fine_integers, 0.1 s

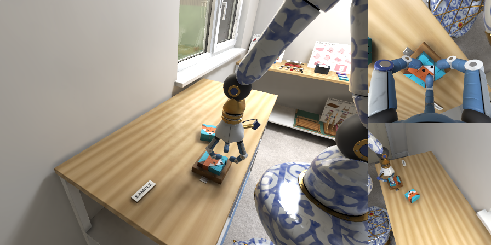R 350 -25 59, -3 -3 -100, -25 97 -2, 34, tips 0 -26 133, 21 12 133, -22 12 133. Base. Camera 247 479 489, 40 -75 -52, -87 -50 5
34965,-2493,5918,3945,-30841,362,3395,0,-2592,13300,2110,1190,13277,-2152,1229,13294,0,0,0

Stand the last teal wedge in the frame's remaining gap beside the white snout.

35447,-2468,9420,3893,-30974,214,5900,0,-3684,13871,3280,1937,13964,-3325,1899,13983,1,1,0
